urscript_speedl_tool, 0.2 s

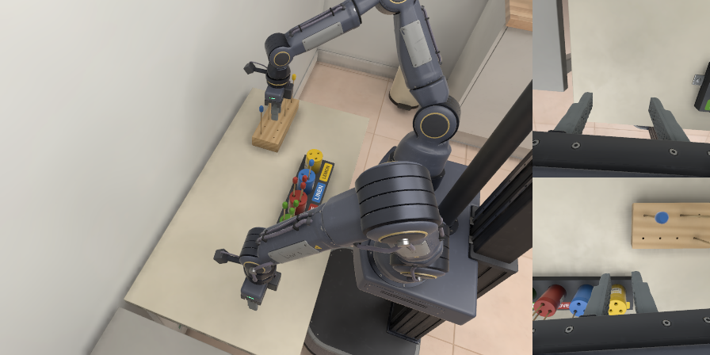R 48 803 846, 1 100 0, 27 0 96, 25. L 2 877 310, 0 100 0, 35 0 94, 70. Base. Camera 1023, 2 80 60, 100 -2 0

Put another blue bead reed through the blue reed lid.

speedl(in_tool([0.166, 0.151, 0.024, 0.01, 0.02, 0.19]), a=5) # right
rq_move(197) # right
speedl(in_tool([0.000, 0.000, 0.000, 0.00, 0.00, 0.00]), a=5) # left
rq_move(93) # left
set_base([0.000, 0.000, 0.00])
